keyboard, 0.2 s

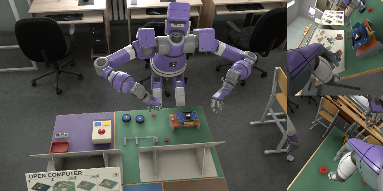R 57 1293 1179, 0 100 0, 100 0 8, 20, tips 15 23 124, 15 71 125, 6 44 74, -10 40 66. L 433 1211 1100, 5 87 -48, 87 19 44, 23, tips 15 -28 124, 24 -66 126, 6 -66 125, -10 -40 66. Base. Camera 1363, -1 70 71, 100 1 0

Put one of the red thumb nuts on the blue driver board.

R> a1 f12 w2
